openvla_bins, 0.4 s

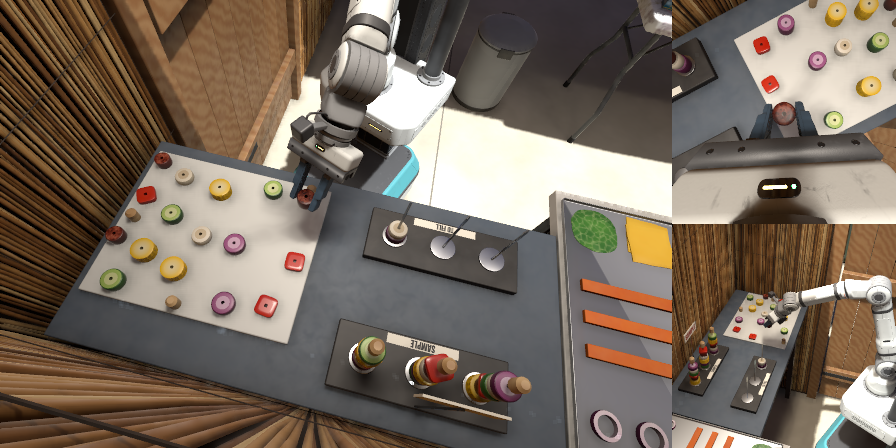R -54 -47 620, -38 75 55, -80 -56 22, 32. Camera 665, 6 -45 -89

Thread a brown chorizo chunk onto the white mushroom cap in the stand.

196 123 102 130 110 93 66
